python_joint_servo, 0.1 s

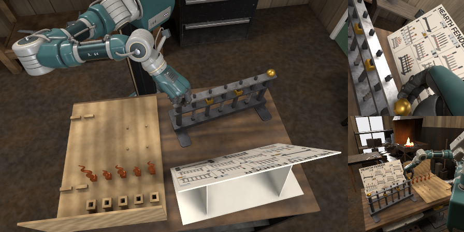R joints 139 76 -123 122 88 -65 33, 474 -249 199, 0 1 -100, 97 24 0, 21, tips 14 27 124, 25 63 126, 6 63 125, -10 41 57, -22 42 51. Torso joints 563. Base. Camera 799 -569 823, -39 36 -85, 72 70 -4
arm.servo_j([2.427, 1.326, -2.148, 2.131, 1.529, -1.133, 0.582])
arm.gripper.move(0.021)
arm.move_thumb(0.014, 0.027, 0.124)
arm.move_index(0.025, 0.063, 0.126)
arm.move_middle(0.006, 0.063, 0.125)
arm.move_ring(-0.010, 0.041, 0.057)
arm.move_little(-0.022, 0.042, 0.051)
torso.move(0.563)
base.move(0.000, 0.000, 0.000)

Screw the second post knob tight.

arm.servo_j([2.339, 1.241, -2.050, 2.201, 1.322, -1.356, 1.156])
arm.gripper.move(0.006)
arm.move_thumb(0.017, 0.043, 0.120)
arm.move_index(0.023, 0.053, 0.123)
arm.move_middle(0.006, 0.057, 0.122)
arm.move_ring(-0.010, 0.043, 0.056)
torso.move(0.564)
